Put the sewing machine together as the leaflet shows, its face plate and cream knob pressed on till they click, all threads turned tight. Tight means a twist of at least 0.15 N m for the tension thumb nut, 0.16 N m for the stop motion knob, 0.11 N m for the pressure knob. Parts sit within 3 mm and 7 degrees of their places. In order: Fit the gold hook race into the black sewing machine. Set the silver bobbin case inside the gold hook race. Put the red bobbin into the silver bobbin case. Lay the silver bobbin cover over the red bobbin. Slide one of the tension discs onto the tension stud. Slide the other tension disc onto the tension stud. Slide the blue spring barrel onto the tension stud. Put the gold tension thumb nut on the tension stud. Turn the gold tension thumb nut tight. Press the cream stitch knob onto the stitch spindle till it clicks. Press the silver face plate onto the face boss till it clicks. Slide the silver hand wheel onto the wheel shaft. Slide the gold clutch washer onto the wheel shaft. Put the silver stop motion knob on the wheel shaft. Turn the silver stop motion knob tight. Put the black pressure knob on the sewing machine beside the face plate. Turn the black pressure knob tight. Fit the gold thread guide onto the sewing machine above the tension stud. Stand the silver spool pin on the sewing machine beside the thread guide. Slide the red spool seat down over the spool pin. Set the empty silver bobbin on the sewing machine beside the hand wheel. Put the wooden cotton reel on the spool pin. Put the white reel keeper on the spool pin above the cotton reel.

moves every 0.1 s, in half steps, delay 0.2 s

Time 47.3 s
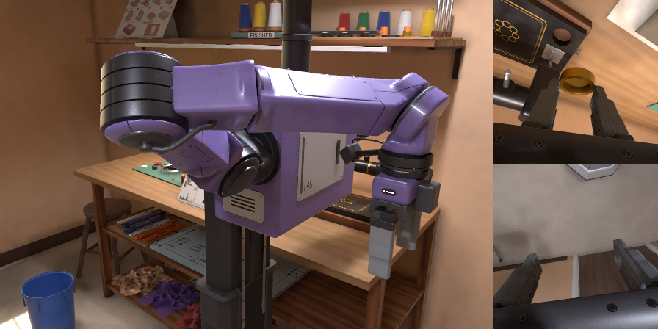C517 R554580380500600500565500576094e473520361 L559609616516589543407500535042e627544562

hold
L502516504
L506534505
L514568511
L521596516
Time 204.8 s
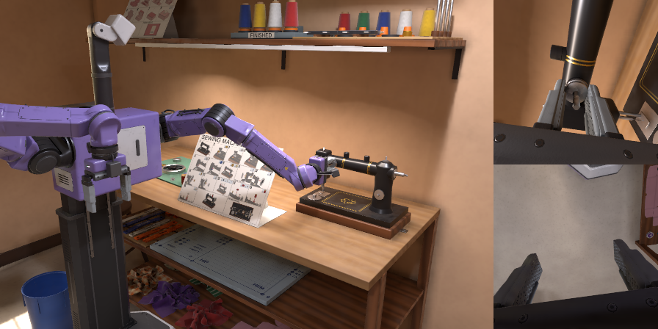C517 R413608503500600500564500577094e331549483 L585613615565500576500600500042e481568590

L498500496
L493500490
L485500481
L472500468
L459498458497498500500
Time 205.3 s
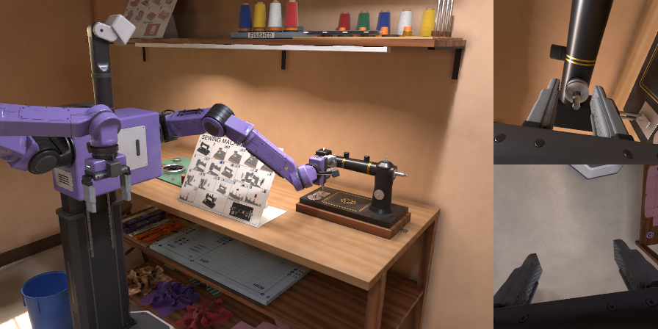C517 R413608503500600500564500577094e331549483 L585613615565500576500600500042e480568590

L448494460491492498500e472478481
L440490474481484495500e476466489
L433482502468472493500
L427476530456460489500
L423472547448450485500
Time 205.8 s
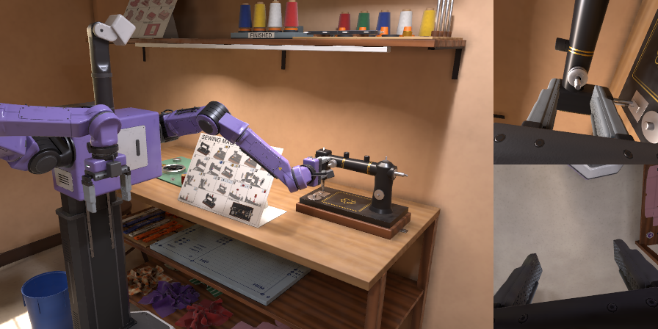C517 R413608503500600500564500577094e331549483 L576612608561503579501600494042e476563587

L420470555447442484500
L419470556447438484500
L417470555449434484500
L417470555453432482500
L416470554456428481496
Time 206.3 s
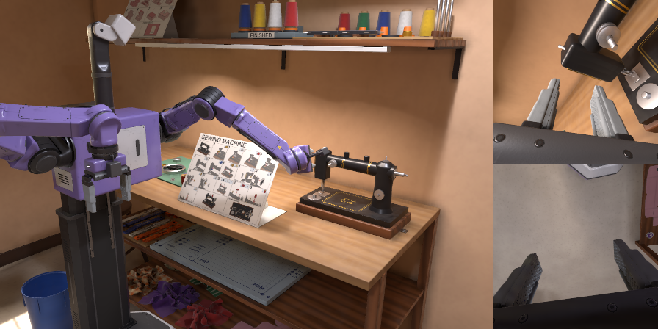C517 R413608503500600500564500577094e331549483 L562607617534527590518592465042e473550591

L416470554461426482500
L417470552465424483500
L418470551468422486500
L419468549473420486500
L418468548477420487500
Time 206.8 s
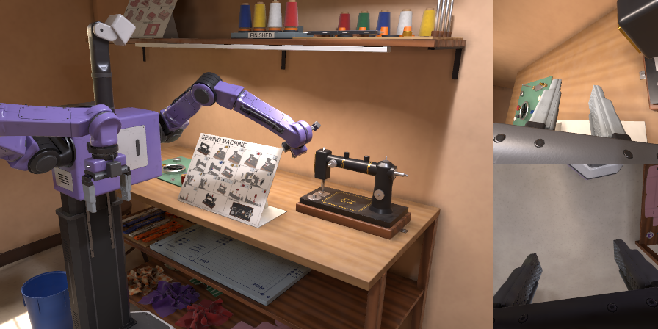C517 R413608503500600500564500577094e331549483 L546601627497550586548577457038e472540599

L419468546480418490500
L417468545485418493500
L419468543488416496500
L420468545491416498500
L423468544494416501500
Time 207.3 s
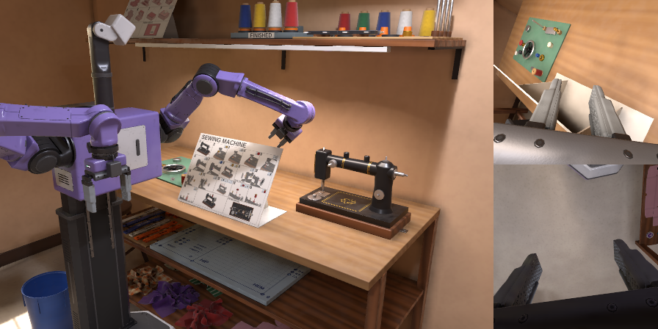C517 R413608503500600500564500577094e331549483 L528594637457564563573566482038e472534606

L426470547499416502500
L434472553506418502500
L452478566515422497500e517500531
L469484580527428491500
L484492593537432485500
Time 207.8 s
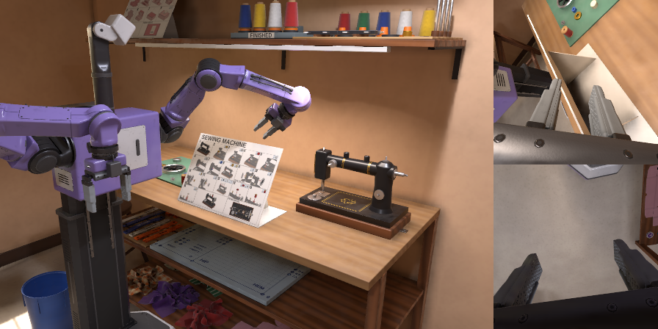C517 R413608503500600500564500577094e331549483 L515589646431565531572566523038e473532613

L489498603542436482500
L491504607546436480500
L487508609544436479500
L481514607543432480500
L474520603540432480500e528516539
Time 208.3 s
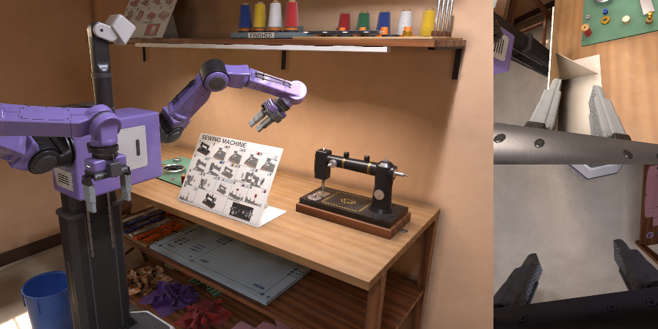C517 R413608503500600500564500577094e331549483 L512588664428567517560548564038e478534620

L466526600536430482500e527516541
L461530596533430483500e523516543
L457532593531430483500e520512546
L455536589531428483500
L450540585528428484500
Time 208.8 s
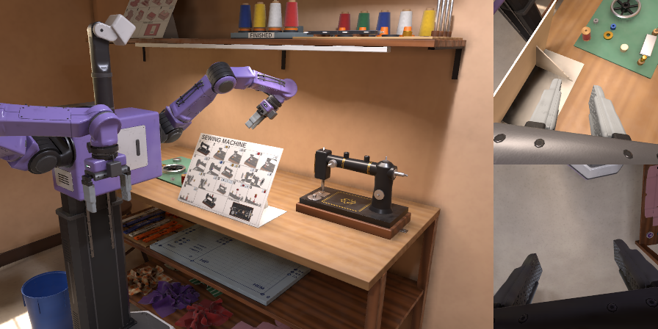C517 R413608503500600500564500577094e331549483 L507593683432573502526522594038e483537628

L445546581526426482500
L442548576523426483500
L440550572523426483500e508510552
L438550568522426484500e508514549
L434552566522426484500e508514549
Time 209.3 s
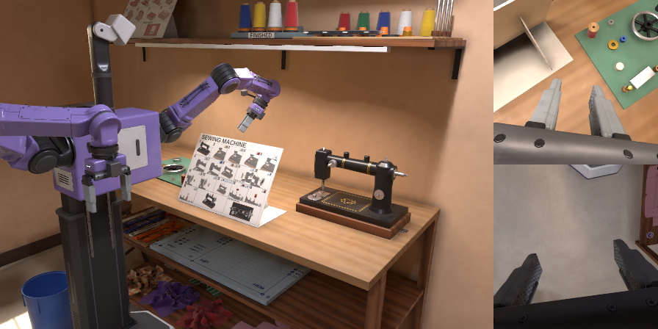C517 R413608503500600500564500577094e331549483 L497601699445582484479504598038e485538639

L434552563521426486500e505512549
L431554560521426486500e502512550
L429554556521426486500e501512548
L424554553521426486500e500512546
L422552549523426487500e499512544
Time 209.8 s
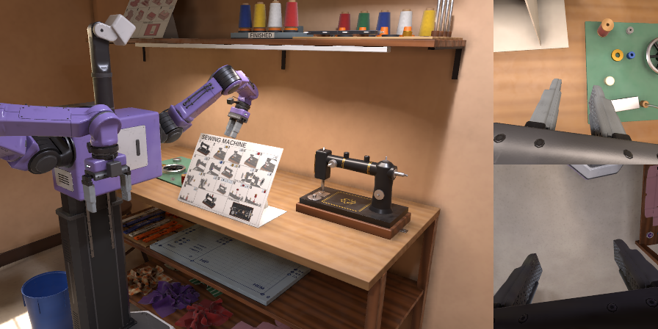C517 R413608503500600500564500577094e331549483 L484611712464589473434497575038e486540649

L419552546523426490500e500514543
L416550544523426490500e498516542
L413548541525424491500e498516542
L408546538525426494500e498518539
L403544531526426495500e499518537
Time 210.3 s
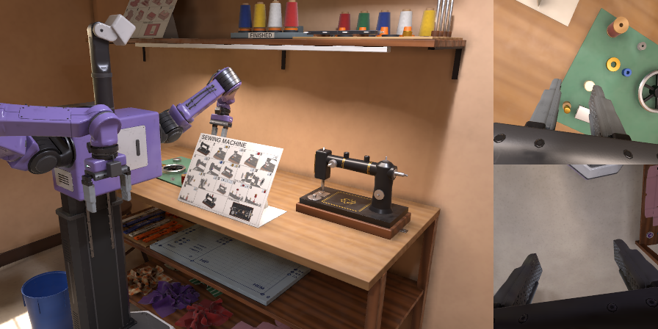C517 R413608503500600500564500577094e331549483 L467622722488596475404496528038e486543657

L396544526527426498500e499520537
L393540521527426498500e499520534
L391538517527426501500
L395532512526432502500
L411526507522444504500
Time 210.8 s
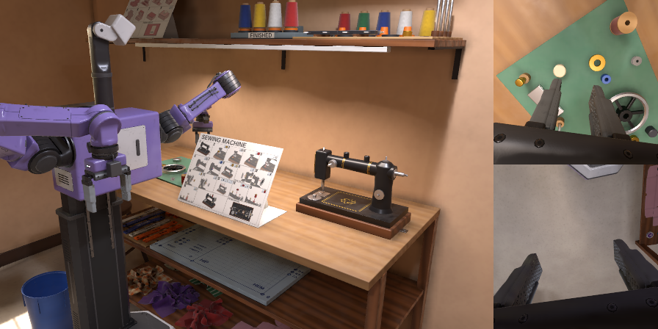C517 R413608503500600500564500577094e331549483 L450630727500599487402497483038e486547665

L435518503516460502500
L462510501509476502500
L482504501504488501500
hold
L497500500
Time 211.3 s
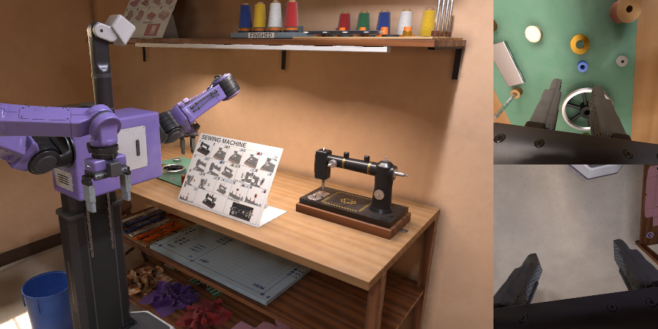C517 R413608503500600500564500577094e331549483 L436634729501600499412500452038e485549669

hold
hold
hold
hold
hold
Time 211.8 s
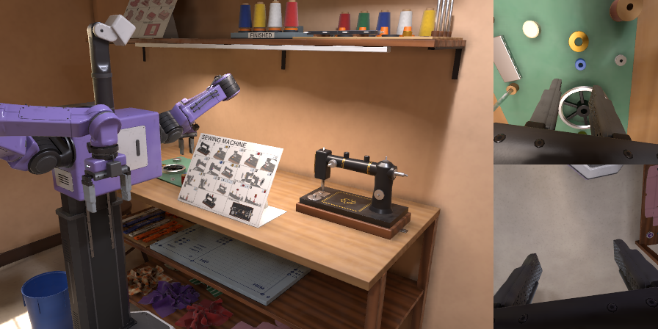C517 R413608503500600500564500577094e331549483 L435635729500600500413500451038e485549669

hold
hold
hold
hold
hold
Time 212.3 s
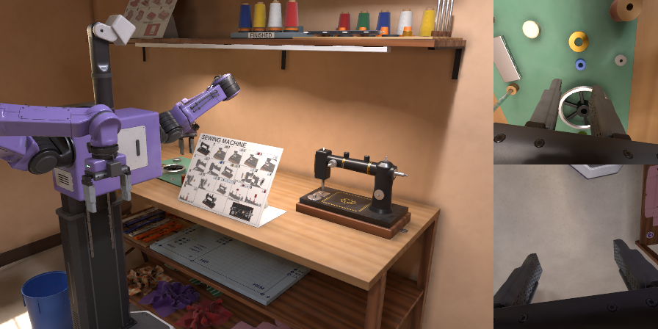C517 R413608503500600500564500577094e331549483 L435635729500600500413500451038e485549669

hold
hold
hold
hold
L498510499
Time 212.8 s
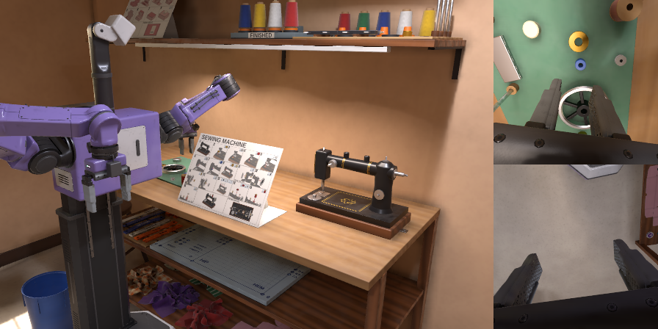C517 R413608503500600500564500577094e331549483 L435635729500600500413500451038e485549669

L498522496
L498546493
L497564490
L496580489500498500500
L495584491e501530528
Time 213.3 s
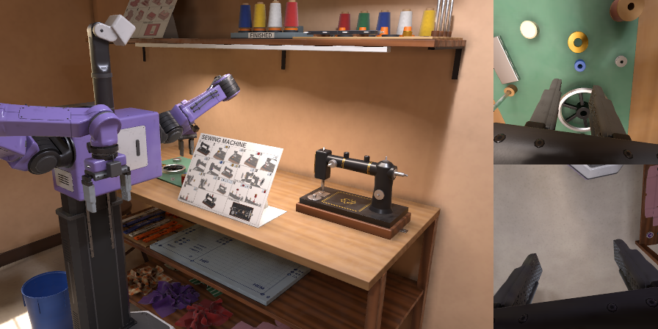C517 R413608503500600500564500577094e331549483 L435638728500600500413500451038e485550671

L496580492502498501500
L495570494
L498552496
L500536497
hold
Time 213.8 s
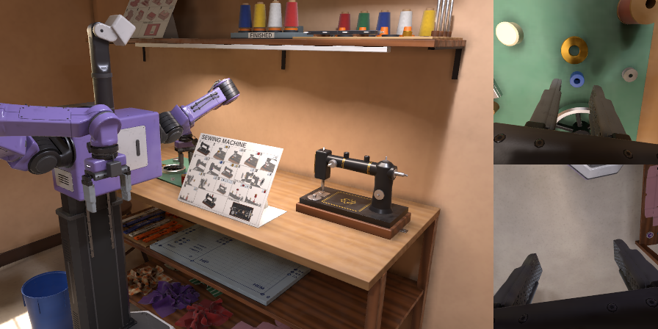C517 R413608503500600500564500577094e331549483 L434655726500600500413500450038e484556676

hold
L500502500
hold
hold
hold
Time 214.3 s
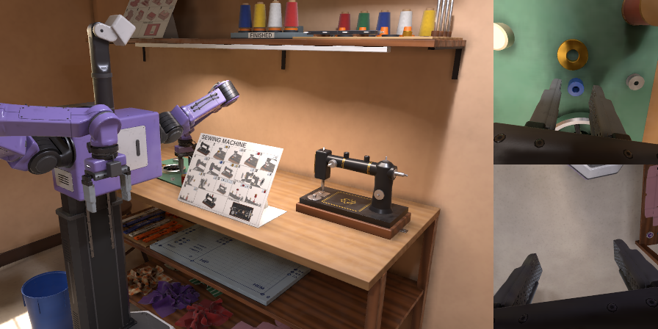C517 R413608503500600500564500577094e331549483 L434657726500600500413500451038e484556677

hold
hold
hold
hold
L500504500
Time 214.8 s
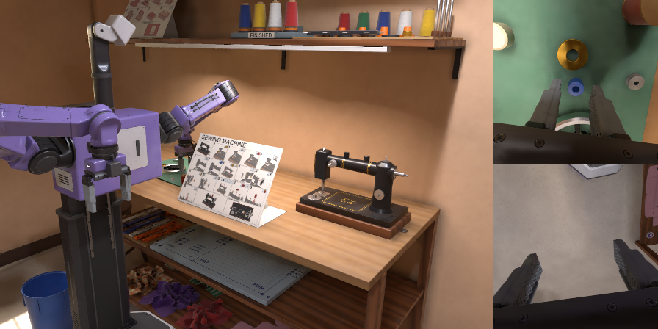C517 R413608503500600500564500577094e331549483 L434657726500600500413500451038e484556677

L500508500
L500516500
L500522500
L499524502
L500520500
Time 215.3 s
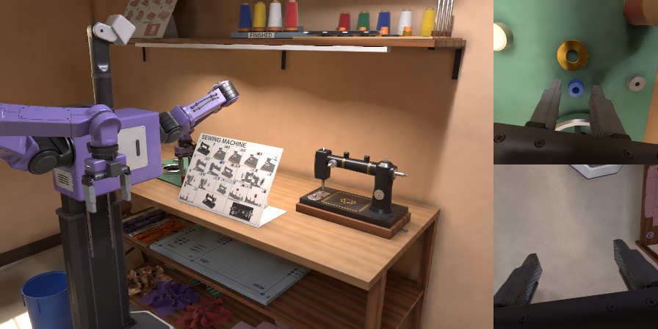C517 R413608503500600500564500577094e331549483 L434658726500600500413500451038e484557678

L500512500498500499500
hold
hold
L500500500500500500462
hold
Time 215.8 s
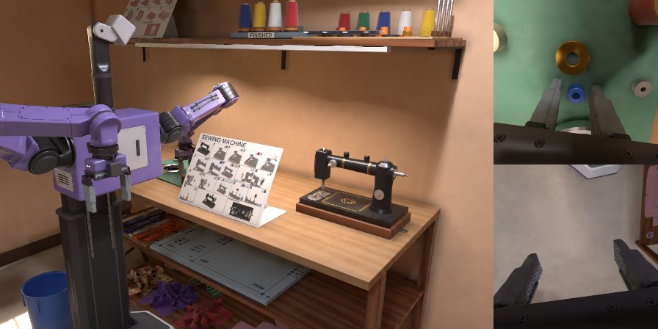C517 R413608503500600500564500577094e331549483 L434661726500600500413500450038e484558679

hold
hold
hold
hold
L500492500
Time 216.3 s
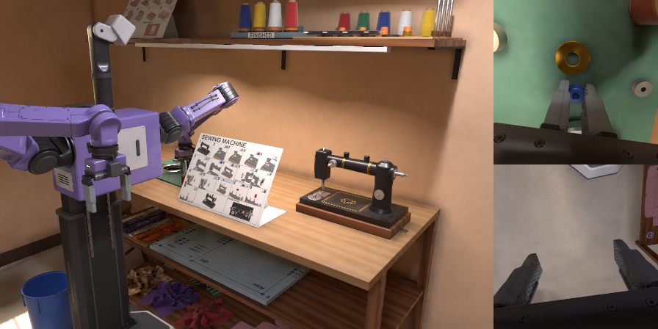C517 R413608503500600500564500577094e331549483 L434662726500600500413500451019e484558679

L500484500
L501464498
L506448495498504499500
L525440481492514497500
L548442464486526492500
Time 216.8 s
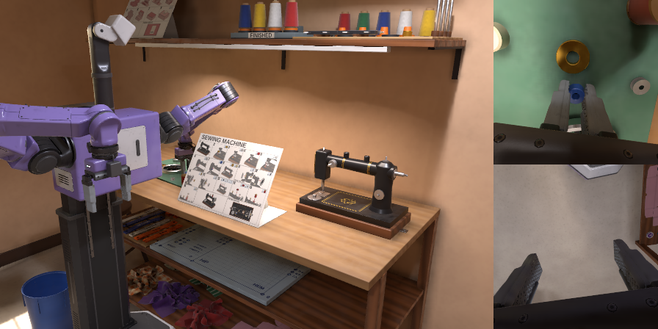C517 R413608503500600500564500577094e331549483 L434659726500600500413500451019e484556677

L578456441478542486500
L603468422472554481500
L618480409466564479500e503454444
L624482401464568478500e499458446
L622480400463570476500e496460449
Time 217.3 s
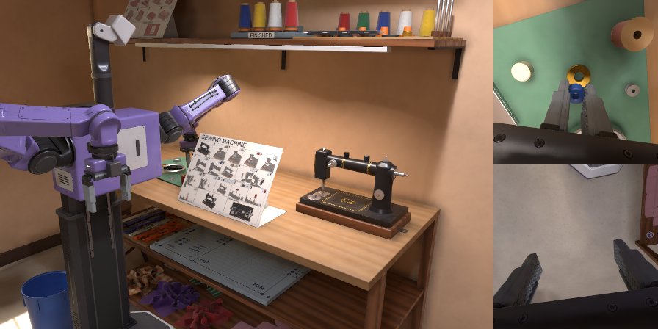C517 R413608503500600500564500577094e331549483 L446649717506599488404502471019e485547667

L615476399465572476500e491460453
L604468404467572477500e487460455
L594462403470572477500e484460455
L586456405470572477500e483462457
L582454407471574478500
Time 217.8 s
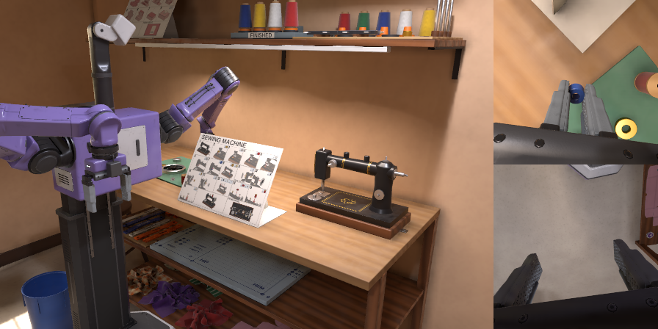C517 R413608503500600500564500577094e331549483 L470644697507591460403517520019e484540657

L577452410471574478500
L570450412473574479500
L561448418475576481500
L553444422476576482500e480474467
L547444425476578482500e480476467
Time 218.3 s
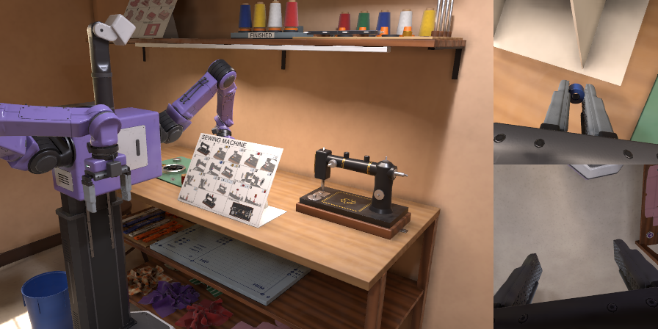C517 R413608503500600500564500577094e331549483 L483636681497583445424534555019e480533649

L544442430478576483500e480480470
L540444435478578486500e479480474
L535444441480578487500e481482478
L529444449481578488500e486486479
L526446457483578489500
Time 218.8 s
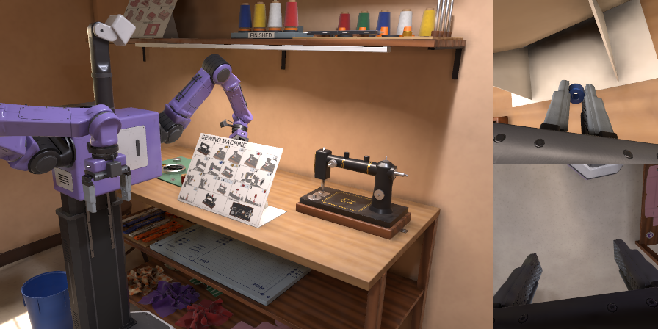C517 R413608503500600500564500577094e331549483 L492625667475576440465550579019e476528643

L524446463483578492500
L524448465485578493500
L522448471486578495500e494496478
L523450477488578499500
L525452484490580500500
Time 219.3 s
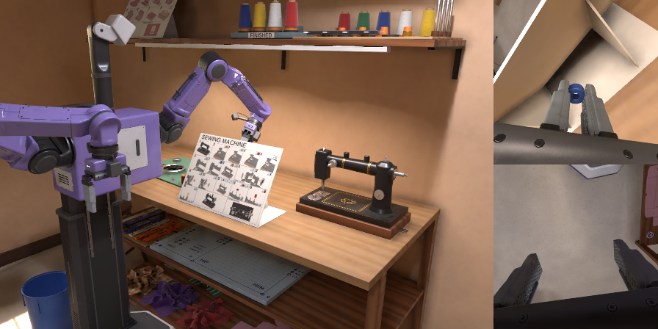C517 R413608503500600500564500577094e331549483 L497615659450572452511560579019e474526639

L527452488493580502500
L529454492495580504500
L531454496495578506500e509508469
L536456500498578509500
L542458502500578510500
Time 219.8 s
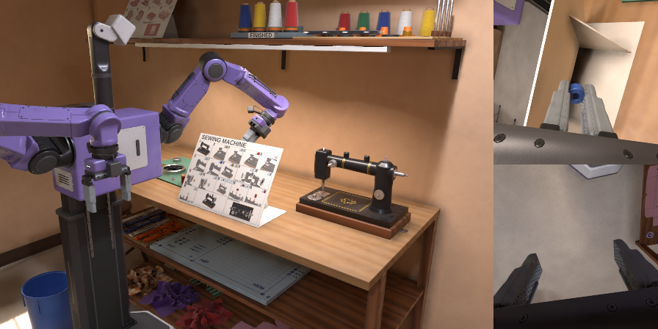C517 R413608503500600500564500577094e331549483 L503605656431570480549565559019e474527634

L546460503503578512500
L552460502505578514500
L557462501506578515500
L563462500509578517500
L568466497511578519500
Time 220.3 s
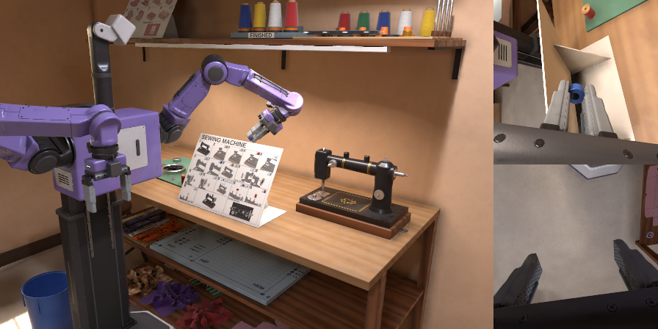C517 R413608503500600500564500577094e331549483 L511597656426564520567569528019e477530628

L573468493514578521500
L580472488516576522500
L585476482519574522500
L588480474519574522500
L591486467521574521500
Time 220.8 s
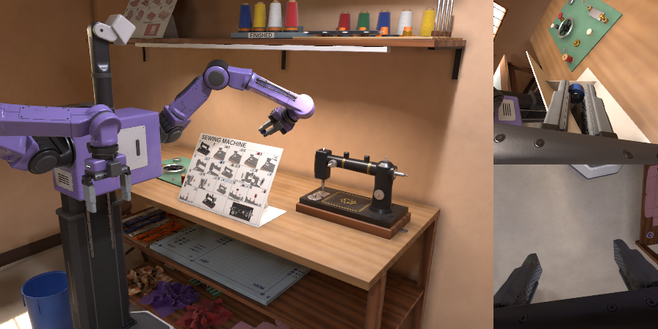C517 R413608503500600500564500577094e331549483 L525591655439551561564577499019e480535622

L596494458523574523500
L599502450526574522500
L600514438527574524500
L599526430529574525500
L598540419530574523500
